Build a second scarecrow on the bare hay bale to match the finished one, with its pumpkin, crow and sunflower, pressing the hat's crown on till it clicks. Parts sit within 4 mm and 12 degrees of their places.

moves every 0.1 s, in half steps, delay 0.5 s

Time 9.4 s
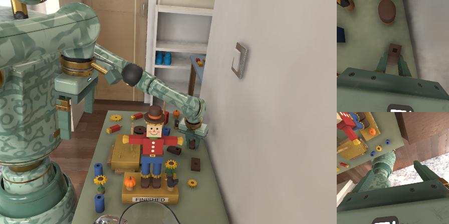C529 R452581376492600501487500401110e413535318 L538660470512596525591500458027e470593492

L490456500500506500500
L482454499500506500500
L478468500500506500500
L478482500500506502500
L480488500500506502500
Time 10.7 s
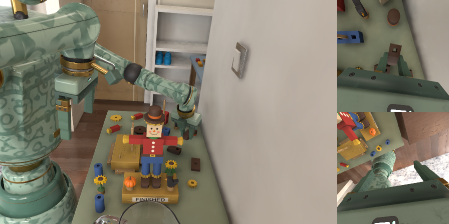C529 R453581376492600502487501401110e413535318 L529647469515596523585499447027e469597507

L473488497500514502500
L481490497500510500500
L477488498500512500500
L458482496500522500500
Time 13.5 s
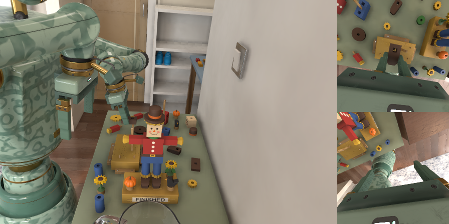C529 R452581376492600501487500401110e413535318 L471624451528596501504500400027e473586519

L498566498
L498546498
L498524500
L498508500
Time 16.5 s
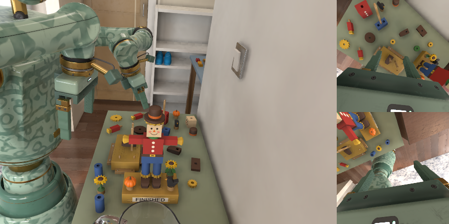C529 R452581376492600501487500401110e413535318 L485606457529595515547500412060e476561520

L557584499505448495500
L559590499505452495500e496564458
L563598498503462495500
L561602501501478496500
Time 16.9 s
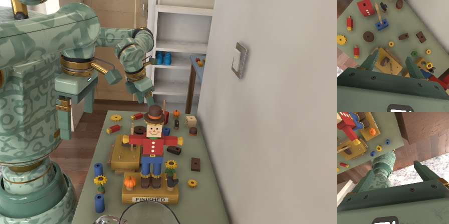C529 R452581376492600501487500401110e413535318 L491612455526594523564500424074e477564513

L558600503499492496500
L546582506
L528556507
L513530506
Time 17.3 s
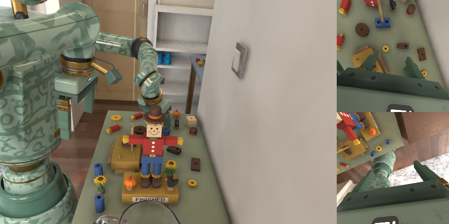C529 R452581376492600501487500401110e413535318 L502628455519592534586501449074e477572506

L502512502
hold
hold
hold
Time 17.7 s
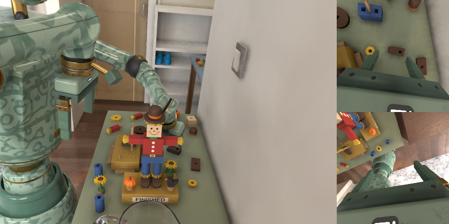C529 R453581376492600501487500401110e413535318 L515650456516591537591501459074e473589498

L503504504
L505508505
L505516507500498500500
L506522509
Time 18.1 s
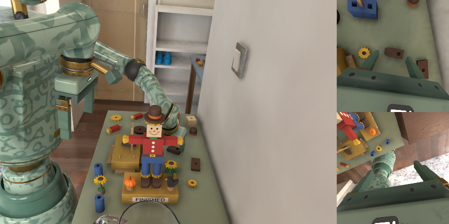C529 R452581376492600501487500401110e413535318 L516653456517592537591500459074e472590498

L504520509
L501514506500500500475
L501508504
hold
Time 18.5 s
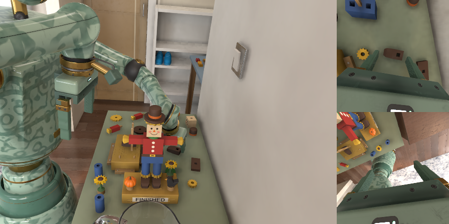C529 R452581376492600502487500401110e413535318 L517655457517592537591500459074e472591498

hold
L500498500
L500486500500502500493
L498470500500502500504
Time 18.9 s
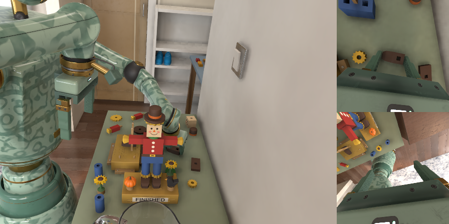C529 R452581376492600501487500401110e413535318 L517659459516592537591500460055e471593498

L491452498500498500500
L485442497500494500500
L485454497500492500500
L487474496500492500500
L489484494502494500500
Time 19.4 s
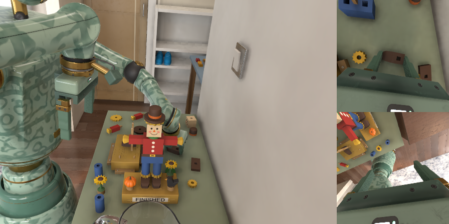C529 R453581376492600502487500401110e413535318 L518657459516592537591500459055e472591499

L486482492500492500500
L476468490500484502500
L467456488500478502500
L467456486500480500500
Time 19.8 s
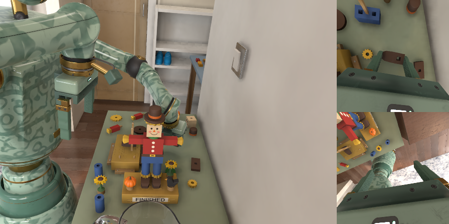C529 R452581376492600502487500401110e413535318 L515647458516592537592499462055e474587501

L473464489500482500500
L482478493500486502500
L489484494500490502500
L484478493500488500500
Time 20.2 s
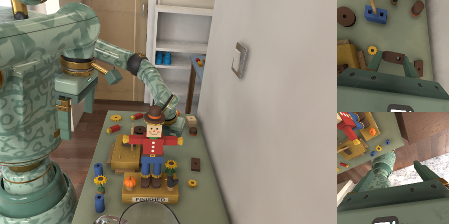C529 R452581376492600501487500401110e413535318 L512643456513592538595500469055e475583500

L473464489500484500500
L460450483500478500500
L454440480500474500500
L462450485500480502500
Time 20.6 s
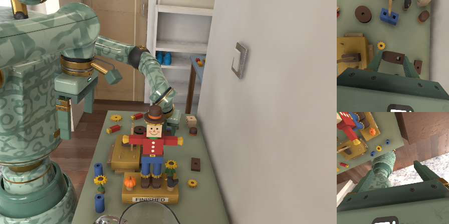C529 R452581376492600501487500401110e413535318 L506635454507592539598500482055e476576498

L476468490500488502500
L487484496
hold
hold
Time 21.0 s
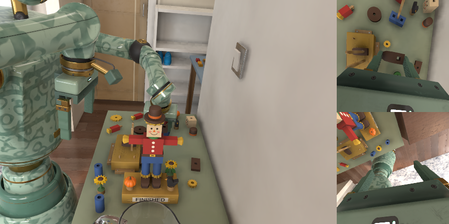C529 R452581376492600501487500401110e413535318 L501628451503592540600500494055e477568497

hold
L485500497
L470500491
L455498488502498500500
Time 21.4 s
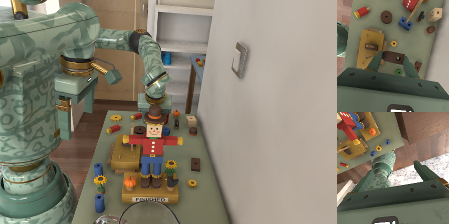C529 R452581376492600501487500401110e413535318 L495620448498592540600500504055e477560495

L446498486
L440500483
L440500485e498496488
L446500486
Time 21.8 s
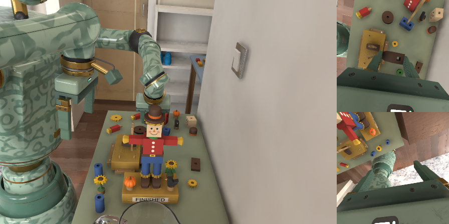C529 R453581376492600501487500401110e413535318 L493620448498592540600500505055e477560495

L455504488
L472508493
L489512496
L496516499
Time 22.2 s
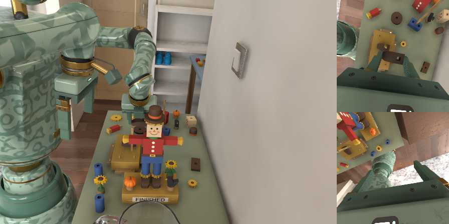C529 R452581376492600502487500401110e413535318 L481620444498591541600500505055e476557493

L498520500
L500532500
L500546500
L500564500
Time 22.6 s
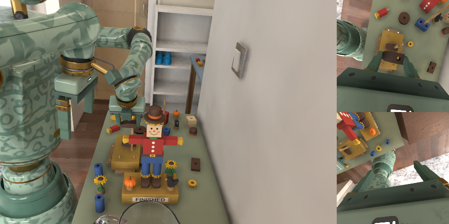C529 R452581376492600502487500401110e413535318 L473621442498591541600500505055e476557490

L498576500e496568501
L498574500e494568501
L500562500e492554500
L500542500
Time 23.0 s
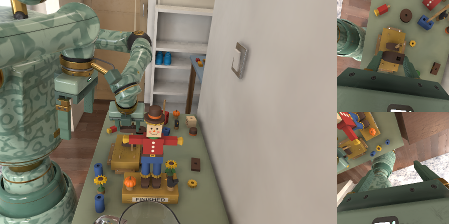C529 R452581376492600501487500401110e413535318 L473628442498591541600500505055e476561490

L498522500
L498510500
hold
hold
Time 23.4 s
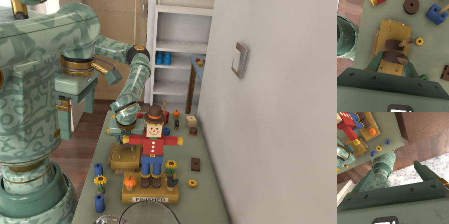C529 R452581376492600501487500401110e413535318 L473644442497591541600500505055e475574489

hold
hold
L500498500500500500511
hold
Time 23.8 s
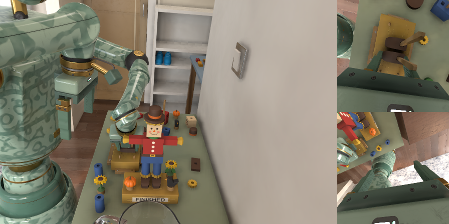C529 R452581376492600502487500401110e413535318 L473648442498591541600500505055e474579489

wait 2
L500492498
L499482492
L499462486
L502440479
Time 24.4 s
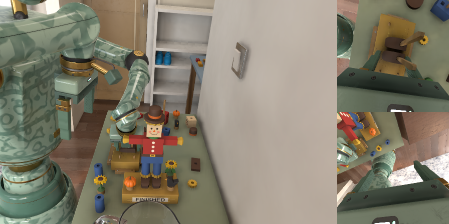C529 R452581376492600502487500401110e413535318 L473648442498591541600500505066e474579489

L507420482500502500493
L513408495500504500500
L520402508500508500485e505430513
L528402519500512500500e503434524
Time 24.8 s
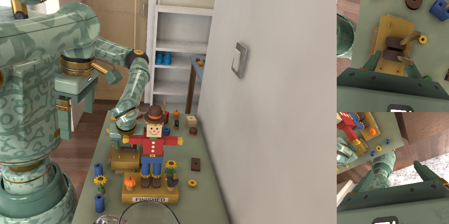C529 R452581376492600501487500401110e413535318 L473644441498591541600500505066e475575488

L533420522500512500496e501446526
L537448523500510500500e502468520
L539478523502508500500e503496518
L543504524502508500500e504514520
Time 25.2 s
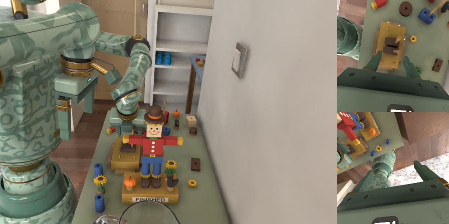C529 R452581375492600502487500401110e413535318 L475627439499591541600500503047e475564486

L539520521500506500500e505526515
L530524517500504500500
L521522512
L512516508500502498500
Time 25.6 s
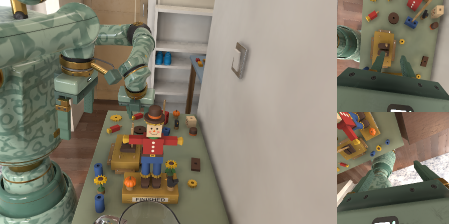C529 R452581376492600502487500401110e413535318 L483612443502592540600500494043e476553492

L510518508
L516528511
L526548517
L535570526
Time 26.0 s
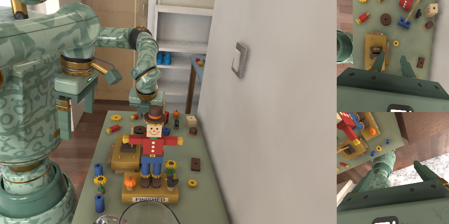C529 R453581376492600502487500401110e413535318 L491617448503591540600500490043e477559496

L530578529
L513570526e492566522
L502550520
L496528511
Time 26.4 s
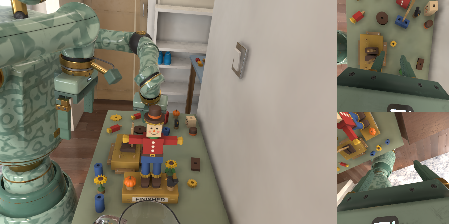C529 R452581376492600502487500401110e413535318 L494622450504591540599500490043e477562497

L493518507
L491520508
L490532514498500500500
L488550521
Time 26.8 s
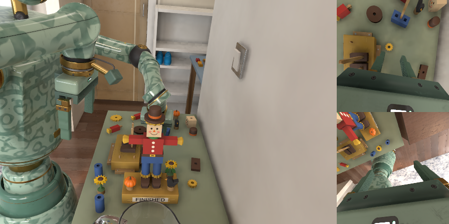C529 R452581376492600502487500401110e413535318 L499639456504591541600500490043e476578502

L488554523
L493542518
L498526511
hold
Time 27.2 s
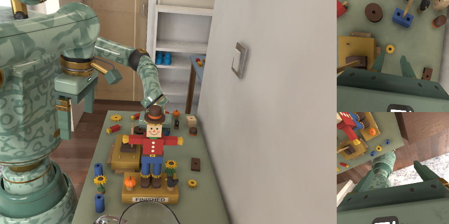C529 R452581376492600502487500401110e413535318 L498643458505591540599499490043e475581503

hold
hold
hold
hold
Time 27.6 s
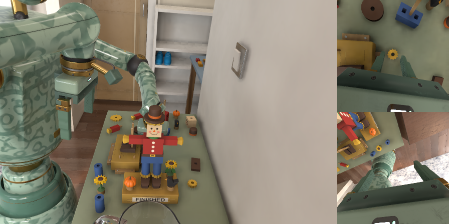C529 R452581376492600502487500401110e413535318 L496654462504592540600500490043e473588507

hold
L498498498
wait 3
L501510504
L501518508502498500500
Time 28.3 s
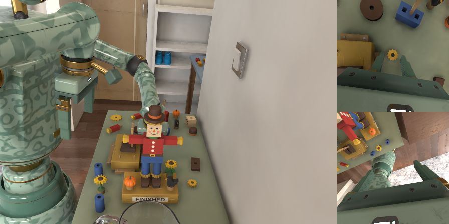C529 R452581376492600501487500401110e413535318 L496654462504592540600500490043e473589507

L502520510
L501516508500500500483
hold
hold
hold
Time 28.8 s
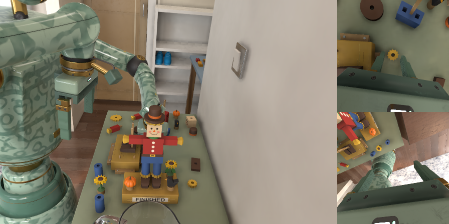C529 R452581376492600502487500401110e413535318 L496655462504592540600500490043e473589507

L500498500500500500494
L500486500500502500500
L500470500
L498444500500502500500
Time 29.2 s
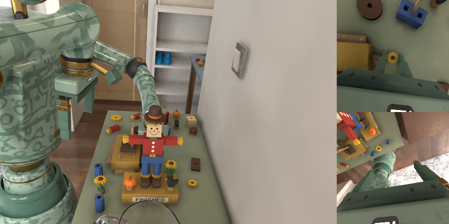C529 R452581376492600502487500401110e413535318 L497658464504591541600500491031e472591508

L498420498500504500500
L497406494500504502500
L494398489502506502500e515428495
L486398482502508502500
L475406476500508500500
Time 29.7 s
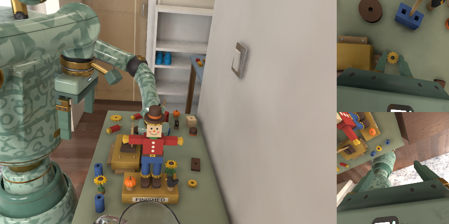C529 R452581376492600502487500401110e413535318 L497654464504591540599500490031e473589508

L467430474500506500500
L460456473502506502500
L450478471
L443494468500502500500
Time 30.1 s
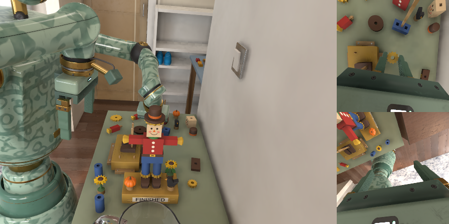C529 R452581376492600502487500401110e413535318 L496633462506591540599500485031e476575509

L450498473498502500500
L466498482e499500482
L482500493
hold
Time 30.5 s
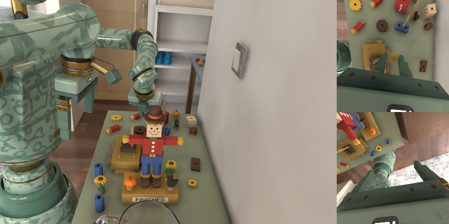C529 R452581376492600501487500401110e413535318 L488620456508591540598500480031e477561505

hold
hold
L495500485
L492502469
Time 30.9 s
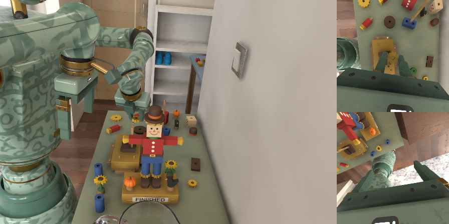C529 R452581376492600501487500401110e413534318 L479620451509591540598500479031e477559500

L491506463
L490510469
L493512483500502500500
L497516493
L498520498
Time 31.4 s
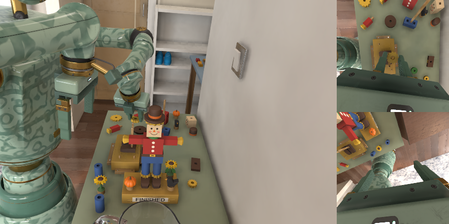C529 R452581376492600501487500401110e413534318 L479620449508591539598500479031e477559499

L500526500
L500544500e500546500
L500564500
L500572500
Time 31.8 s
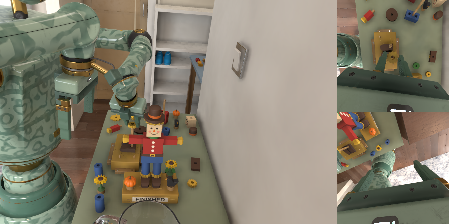C529 R452581376492600501487500401110e413534318 L477622443508591540598500479031e476560492

L498566498
L498548498
L498528500
hold
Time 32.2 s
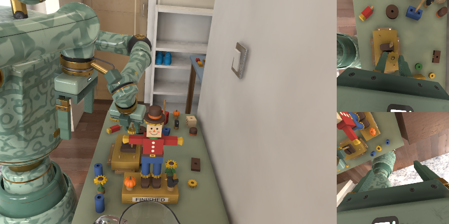C529 R452581376492600501487500401110e413535318 L477631443508591540598501479031e476570491

hold
hold
L500502500500500500512
hold
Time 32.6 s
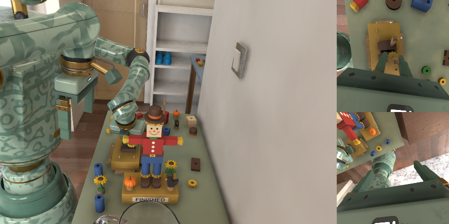C529 R452581376492600501487500401110e413535318 L477643443508591540598500479031e475579491

hold
hold
L497490496
L497478493
L497458486e502472489
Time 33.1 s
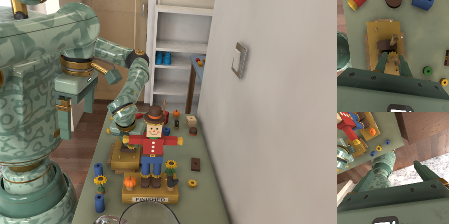C529 R452581376492600501487500401110e413535318 L477644443509591540598500478043e475579491

L498434480e503452483
L503414481498498500500e506434487
L512402490494496501500e506426501
L525400493488494502500e505434517
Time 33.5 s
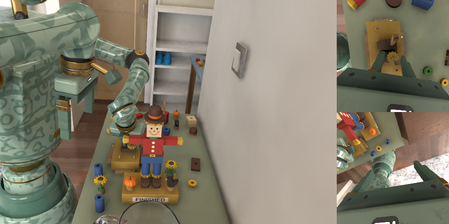C529 R452581376492600501487500401110e413535318 L477644443509591540598500478043e475578491

R498498500 L541404488478490504500
L555416481471486506503
L570430474466484504500
L583448466462482503500
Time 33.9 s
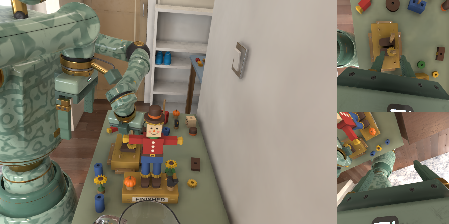C529 R452581376492600501487500401110e413535318 L477630439508592539598500479043e476568488

L592464460458480502500
L598480457455480500504
L602496456455480498500
L596512461458480496500
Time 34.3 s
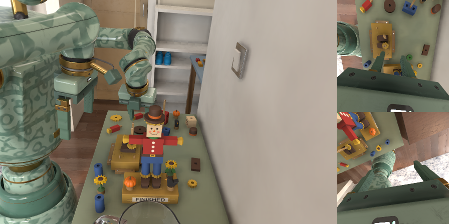C529 R452581375492600502487500401110e413535318 L485609436504597525599500486046e477557493

L585528467460480493500
L570546472464482493500
L557562477466484492500
L541580482466484492500
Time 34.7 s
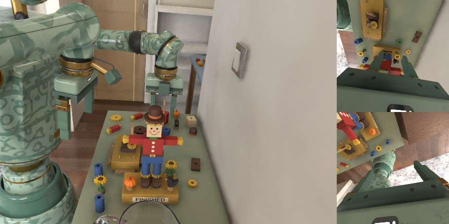C529 R452581375492600501487500401110e413535318 L505601428499600495600501500050e477561494

L527600491466482490500
L513614495468484490500
L506620497474488493500
L503620493485492495500
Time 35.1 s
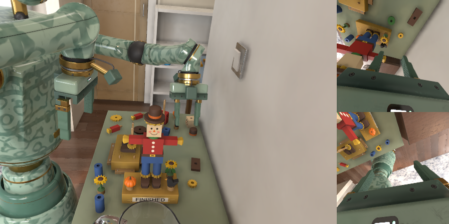C529 R452581375492600501487500401110e413535318 L525608420505593464599501516050e476575493

L504612487
L503590485
L501560485500500498500
L500532490
